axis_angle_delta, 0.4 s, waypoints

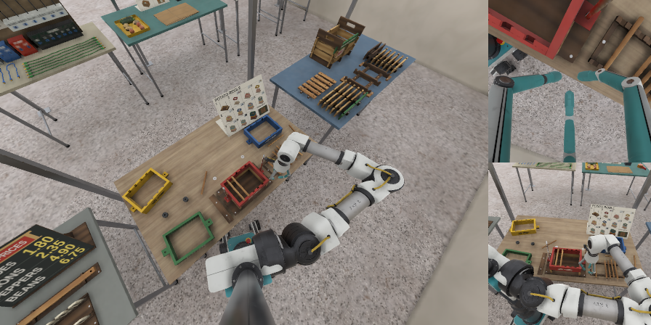R 386 -297 144, 1 1 -100, 44 -90 -1, 28, tips 0 -21 200, 18 11 199, -18 10 199. Base. Camera 95 -26 1053, 42 -11 -90, -26 -97 0

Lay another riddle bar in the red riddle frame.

position: 7.2 -6.2 -3.1; rotation: -0.88 0.47 0.03 0.5; gripper: 2.8; thumb: 0.0 0.0 0.0; index: -0.1 0.0 0.0; middle: 0.0 0.0 0.0
base: 0.0 0.0 0.0
